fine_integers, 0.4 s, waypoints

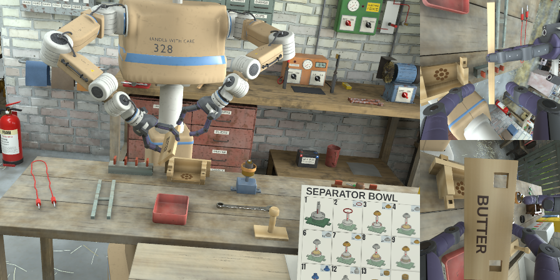R 366 -81 193, -5 76 -64, 36 61 70, 64, tips 0 -43 146, 0 37 146. L 352 -17 247, -30 -60 -74, -8 -76 64, 46, tips 0 32 146, 0 -31 147. Base. Camera 1776 -400 812, -88 29 -38, 28 96 9
36615,-8105,19253,-4625,-26352,-12115,6350,0,-4302,14556,0,3708,14639,35249,-1729,24732,24251,-2356,-3407,4625,0,3185,14606,0,-3100,14669,0,0,0

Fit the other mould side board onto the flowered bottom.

36215,-6662,19948,-3773,-26363,-12735,4878,0,-1777,14079,0,292,13643,35210,-1857,24509,24251,-2348,-3399,4625,0,3184,14611,0,-3120,14654,13,-5,1
